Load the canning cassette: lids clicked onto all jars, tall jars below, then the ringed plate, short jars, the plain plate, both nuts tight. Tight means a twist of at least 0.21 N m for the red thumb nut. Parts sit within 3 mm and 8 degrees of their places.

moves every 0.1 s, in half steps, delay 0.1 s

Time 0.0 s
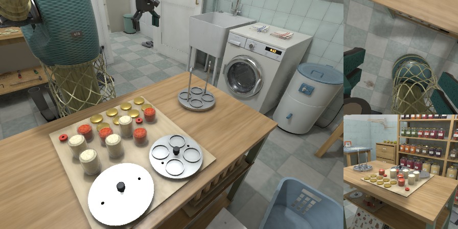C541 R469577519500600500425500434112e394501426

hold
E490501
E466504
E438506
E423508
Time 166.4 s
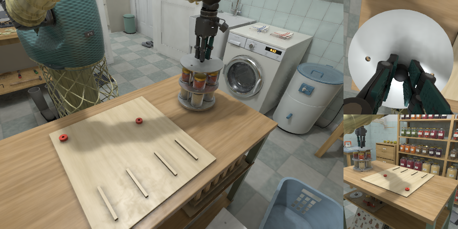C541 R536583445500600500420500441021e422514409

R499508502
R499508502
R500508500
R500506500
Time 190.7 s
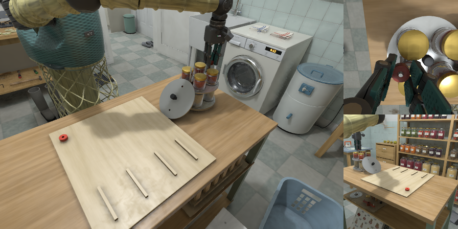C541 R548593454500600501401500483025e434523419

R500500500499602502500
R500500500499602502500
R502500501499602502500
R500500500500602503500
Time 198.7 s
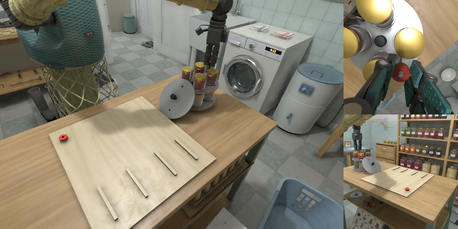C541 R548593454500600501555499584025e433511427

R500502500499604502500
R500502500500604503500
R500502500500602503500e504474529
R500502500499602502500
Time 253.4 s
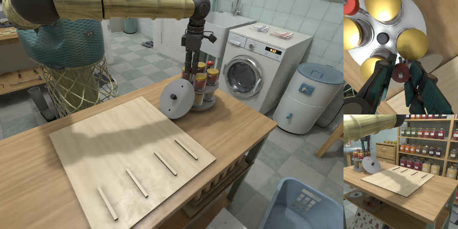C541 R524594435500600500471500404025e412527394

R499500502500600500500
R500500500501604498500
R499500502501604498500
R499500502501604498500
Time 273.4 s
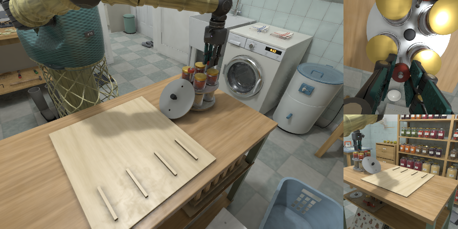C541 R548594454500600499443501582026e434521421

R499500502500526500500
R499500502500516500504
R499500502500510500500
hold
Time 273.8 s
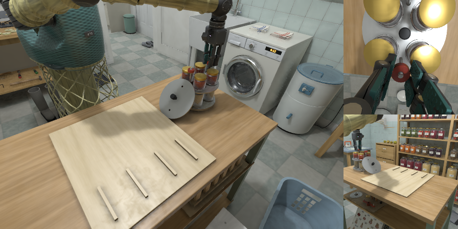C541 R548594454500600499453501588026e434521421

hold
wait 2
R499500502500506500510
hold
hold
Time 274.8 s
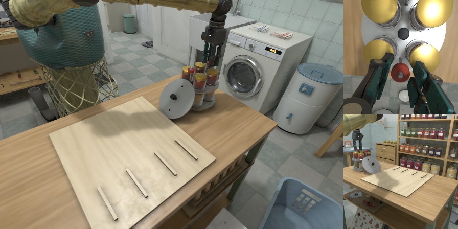C541 R548592454500600499455501589037e433519421

R477450484500474500500
R471460478500466500500
R471470476500464500500
R472478477500464500500
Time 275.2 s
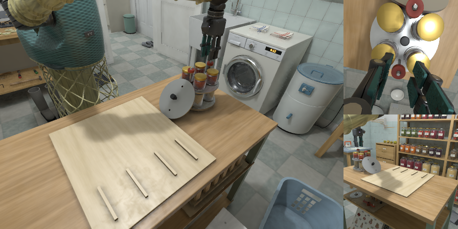C541 R543583450501600499437501578037e427515415

R472482477500464500500
R470486477500464503500
R470490477500464503500
R471492478500464500500
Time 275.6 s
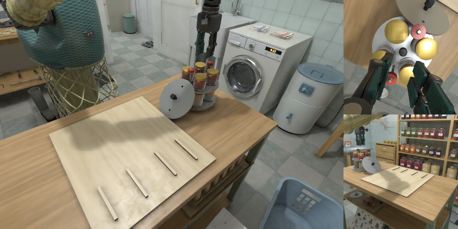C541 R537579445500600499419501558037e421514409

R471494478500466500500
R471496476499466502500
R472502477499464502500
R472510477502464501500
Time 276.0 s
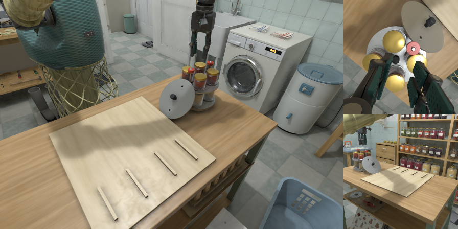C541 R530578440501600499406501534037e415514402

R471520478502464501500
R477528481500472500500
R486538488500482500500
R494534495499490502500
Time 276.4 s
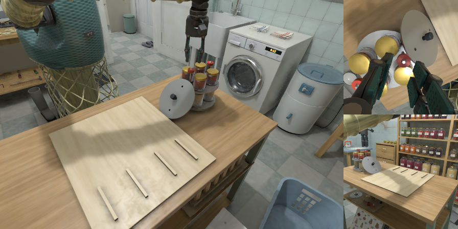C541 R525583436501600500401501512037e411518397

hold
hold
hold
R499500502
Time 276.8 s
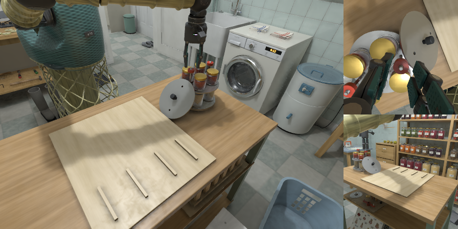C541 R524586435500600499400500509037e411519396

R500510500
R500524500
R502532501
R502530501
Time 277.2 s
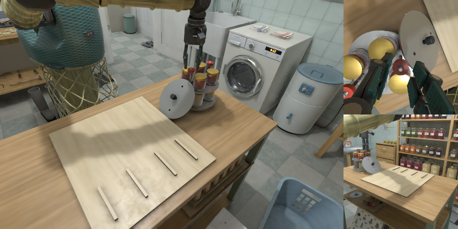C541 R524590435500600499400500509037e412521396

R499522502
R499510502
hold
hold
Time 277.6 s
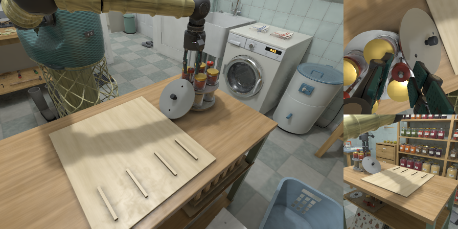C541 R525594435500600499400500509037e412522396

R500500500502502501483
hold
R500500500500500500500
hold
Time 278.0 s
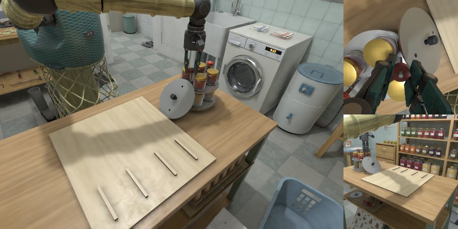C541 R524594435500600500400500510025e412522396

R500500500500516500500
R500500500501544498500
R500500500500562500500
R500500500500570500500
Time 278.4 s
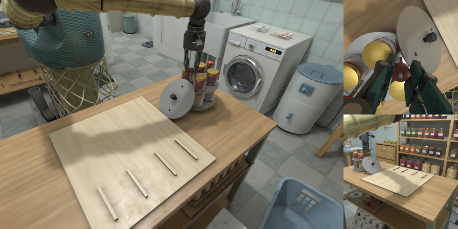C541 R524594435500600500405500530025e412521396

R502500501498560499500
R500500500498544499500
R500500500500488500500
R500500500502476501500
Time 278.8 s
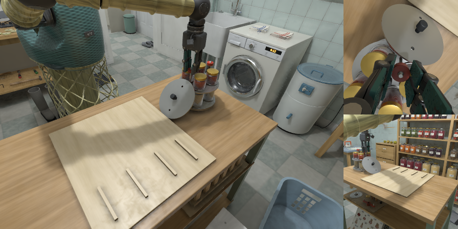C541 R524594435500600499419501559027e412519397

hold
hold
hold
R500500500500522500500
R500500500500546500500
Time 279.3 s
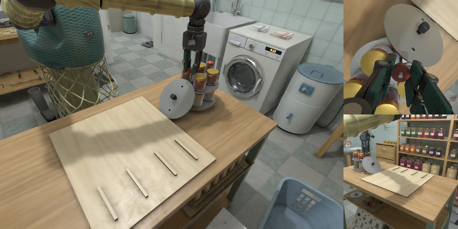C541 R524594435500600500415500553027e412519397

R500500500500556500500
R502500501500556500500
R502500501500558500500
R500500500500554500500
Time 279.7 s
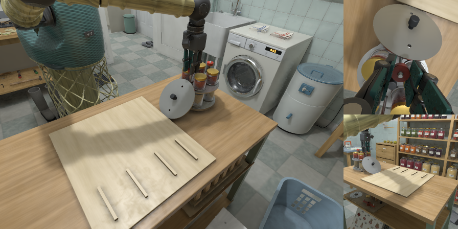C541 R524594435500600500442500582026e412516398

R500500500500544500500
R500500500500534500500
R500500500500520500500
hold
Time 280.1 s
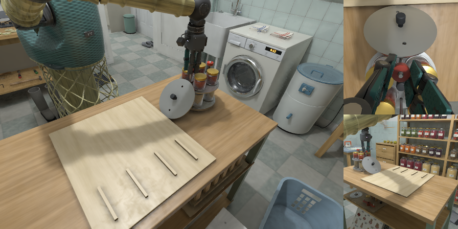C541 R524594435500600500468500595026e412515399

hold
R500500500500504500510
hold
hold
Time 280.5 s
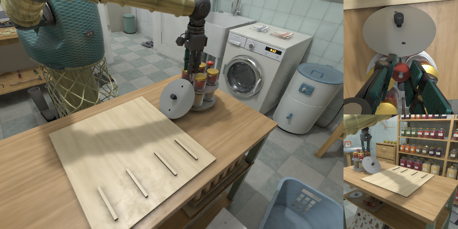C541 R524594435500600500469500595034e412515399

hold
R499496502
R499480502
R499460502500500500505
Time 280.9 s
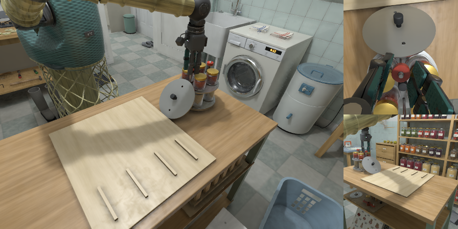C541 R524593435500600500470500595035e411514399

R496436505
R488420508500500500531
R468424520
R447440532499500502540
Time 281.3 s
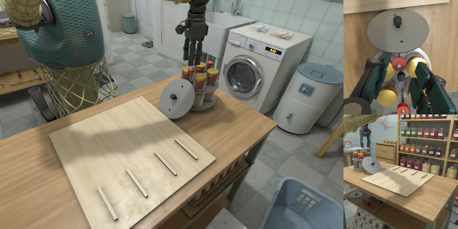C541 R522579437500600500470500595064e407506400

R436460543499500502531
R433474546500500500534
R444484536
R461490525
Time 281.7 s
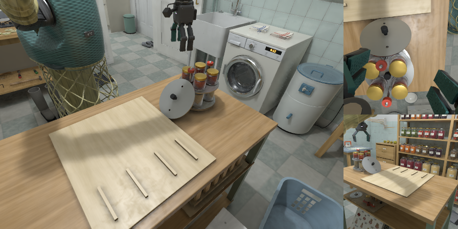C541 R509571445501600499470501595112e398499397

R483496511
R496502505
hold
hold
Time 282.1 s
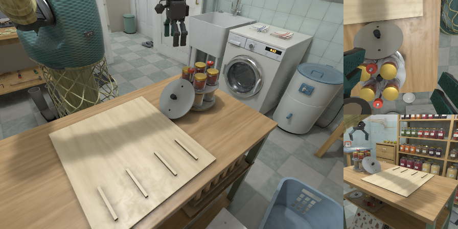C541 R506570447500600500470500595112e397498397

R513504503500508500500
R532508506500518500460
R551514511500528500460
R561518512500536500460
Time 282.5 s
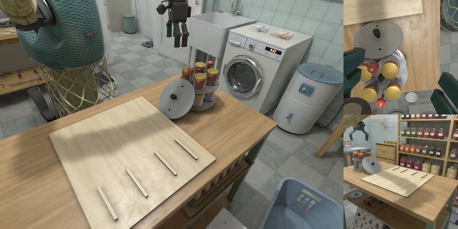C541 R510571448500600500479500598112e402499400

R563520511500538500500
R565518510500538500500
R566518511498538499460
R566520511498538499460
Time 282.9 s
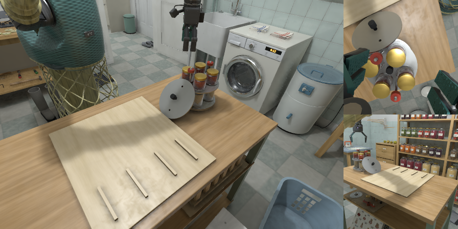C541 R524575450499600500508500600081e414501410

R566520511500540497465
R566520511500540497500
R565524513498538499500
R563528511498536499500
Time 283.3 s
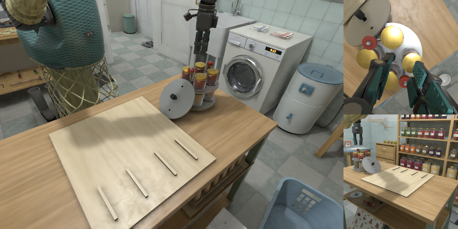C541 R538580452499600500537500593035e426506420

R550530508498528499500
R533528504500520497500
R514516502500510497500
hold
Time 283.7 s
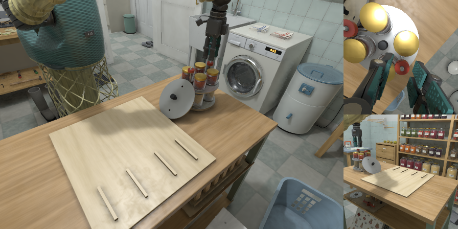C541 R548586454500600500554500584035e432510426

hold
hold
hold
R502518501
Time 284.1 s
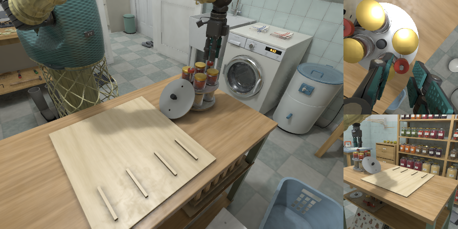C541 R548586454500600500554500584035e432510426

R503532503500502500500
R503536503
R503528500
R500516500
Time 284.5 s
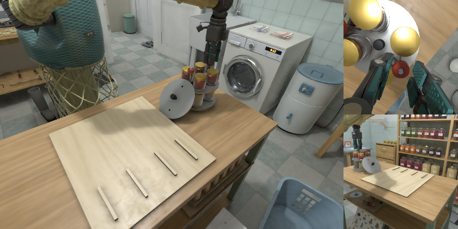C541 R549592454500600500555500584035e434513425

hold
hold
R500500503500540500500
R499500502500582500500
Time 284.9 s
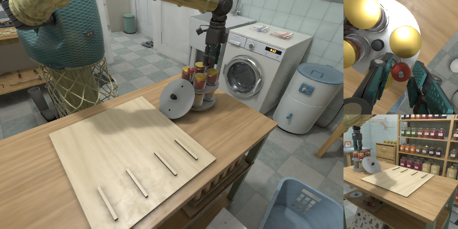C541 R549594454500600500558500582035e434513426

R500498500500598500500
R500496500500600500500
R500500500500600500500
R500500500500600500500
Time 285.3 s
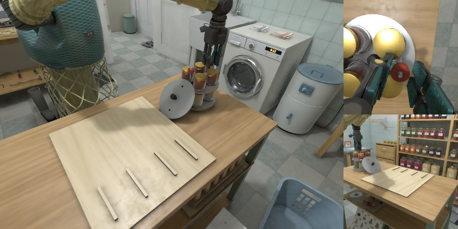C541 R549594454500600500598500522035e434508430

R500498500500598500500
R500498500500596500500
R500498500500580500500
R500500500500560500500
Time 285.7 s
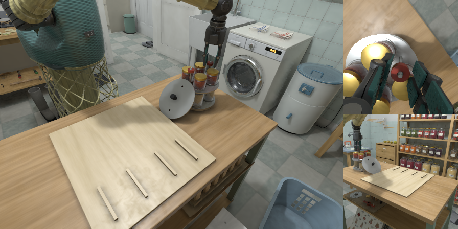C541 R549594454500600500587500452035e434504434

R500500500500532500500
R500500500500510500500
hold
R499500502500500500484
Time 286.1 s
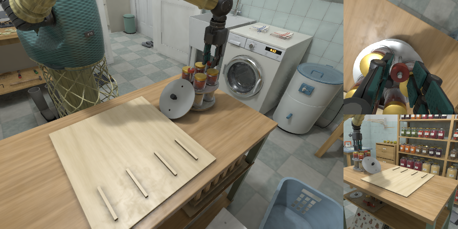C541 R549594454500600500576500435035e434503435

hold
R500498500
hold
R501498498500496500500
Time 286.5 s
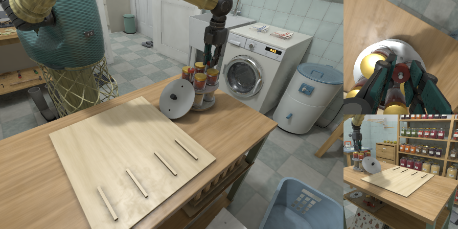C541 R548594455500600500576500435025e434503435

R501498498500480500500
R501498498498462499500
R501498498498454499500
R501498498500452500500
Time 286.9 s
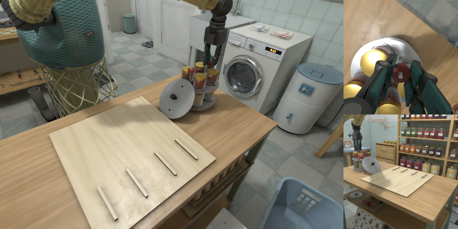C541 R548594454500600500588500452025e434504434

R500498500500450500500
R500498500500446500500
R500498500500428500500
R500498500500408500500
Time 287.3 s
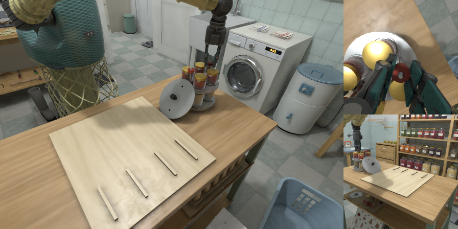C541 R548594454500600500600500494025e434507430

R501498498500400500500e501522483
R501498498500398500500
R500498500500396500500
R503496500500396500500
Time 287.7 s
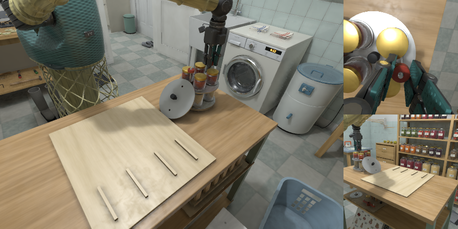C541 R548594454500600500575500566025e434512426

R503496500500398500500
R503496500501398498500
R502496501501398498500
R503496500500396500500
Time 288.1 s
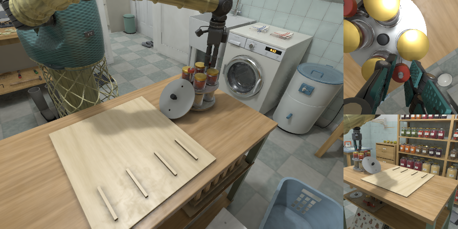C541 R548594454500600500508500600025e434518423

R502496501500396500500
R502496501501398498500
R502496501501398498500
R502496501500396500500
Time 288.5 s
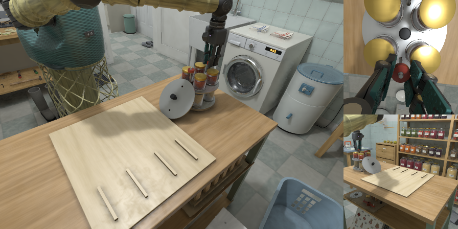C541 R548594454500600500436500577025e434523420

R502496501500396500500e501512496
R502496501500398500500
R502496501500398500500
R502496501500396500500
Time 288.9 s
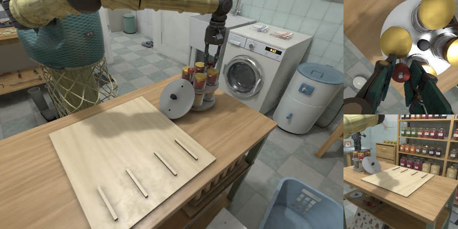C541 R548594454500600499400500510025e434526419

R502496501500396500500
R502496501500396500500
R502496501500398500500
R502496501500398500500
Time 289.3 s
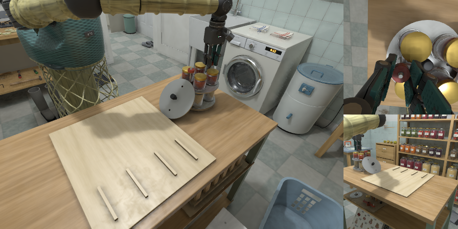C541 R548594454500600500423500437025e434530417

R502496501500396500500
R502496501500400500500
R502496501500416500500
R502496501500438500500
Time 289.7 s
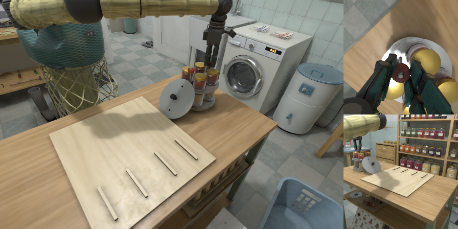C541 R548594454500600500483500401025e434533416

R502496501500466500500
hold
R502496501500498500500
hold
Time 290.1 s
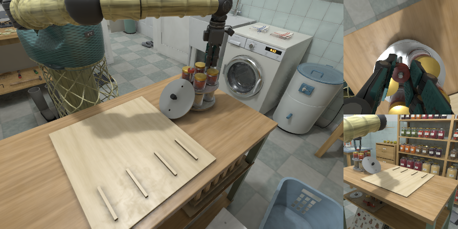C541 R548594454500600500499500400025e434534416

hold
R500500500500500500500
hold
hold
hold
R500500500500500500500
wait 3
R500500500500500500511
hold
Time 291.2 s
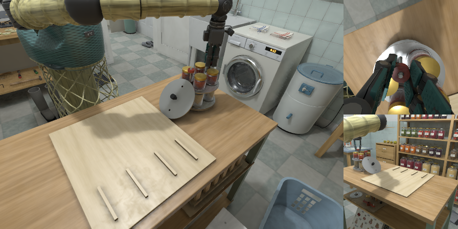C541 R548594454500600500500500400027e434534416

hold
hold
hold
R500498503500528500500e499478507
R502496501500566500500e500462513
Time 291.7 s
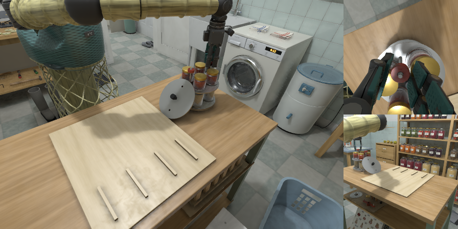C541 R548594454500600500497500400036e434532416

R502494501500590500500
R500496500500602500500
R500500500500606500500
R500500500500606500500
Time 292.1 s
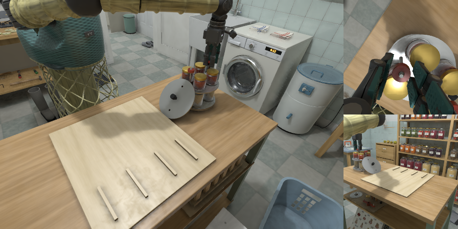C541 R549593454500600500434500425036e434527419

R499500502500606500500e499476510
R500498500500604500500
R500498500500604500500
R500500500500606500500
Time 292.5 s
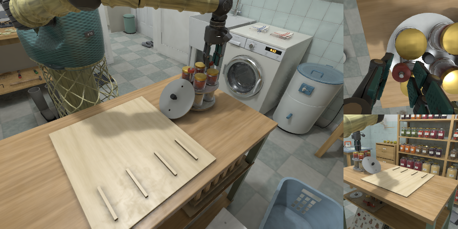C541 R549593454500600500400500494036e434522421

R500500500500606500500
R499500502500606500500
R500498500500606500500
R500498500501604498500
